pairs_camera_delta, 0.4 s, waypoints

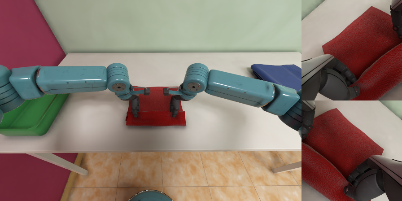R 104 61 541, -9 90 43, -1 -43 90, 2, tips 16 41 123, 21 58 125, 4 58 125. L -67 60 543, 9 90 44, 0 44 -90, 4, tips 15 -39 123, 21 -58 124, 4 -59 125. Base. Head 0 50. Camera 1291, 0 -64 -77

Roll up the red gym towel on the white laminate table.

R: position x=+0 y=+8 z=-16 rotation rx=-11.0 ry=+0.4 rz=-0.2 grip=-2 thumb thumb_x=+0 thumb_y=+9 thumb_z=-3 index index_x=-1 index_y=-7 index_z=-3 middle middle_x=+0 middle_y=-4 middle_z=-2 | L: position x=+1 y=+9 z=-16 rotation rx=-11.1 ry=-0.1 rz=+0.0 grip=-4 thumb thumb_x=+1 thumb_y=-11 thumb_z=-4 index index_x=-1 index_y=+8 index_z=-3 middle middle_x=+0 middle_y=+4 middle_z=-1 | base forward=+0 left=+0 turn_left=+0.0
